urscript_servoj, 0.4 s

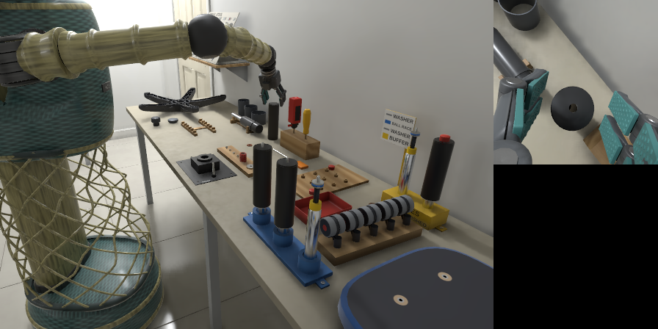R joints 97 -3 74 74 97 49 10, 786 387 189, 18 43 -88, 92 -39 0, 70. Torso joints 600. Base. Camera 755 -1142 561, -6 91 -42, 100 6 0
servoj([1.7002, -0.0584, 1.2994, 1.2864, 1.6924, 0.8598, 0.1756])
rq_move(95)
set_torso([0.600])
set_base([0.000, 0.000, 0.0000])

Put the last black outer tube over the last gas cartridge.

servoj([1.6654, -0.0637, 1.2727, 1.2809, 1.6639, 0.8253, 0.1839])
set_base([0.000, 0.000, -0.0001])
